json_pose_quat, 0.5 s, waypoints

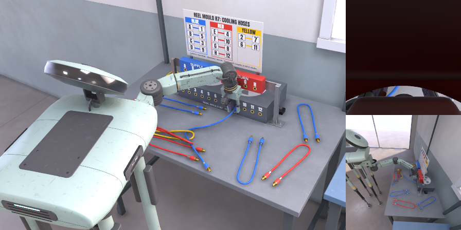R 841 -293 63, 20 -6 -98, -29 -96 0, 30. Base. Camera -675 -620 1210, 73 32 -60, 32 -94 -11
{"arm": {"position": [0.841, -0.293, 0.063], "rotation": [0.016, 0.984, -0.146, 0.105], "gripper": 0.030}, "base": [0.000, 0.000, 0.000]}

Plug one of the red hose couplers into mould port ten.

{"arm": {"position": [0.798, -0.245, 0.097], "rotation": [0.005, 0.993, -0.042, 0.108]}}
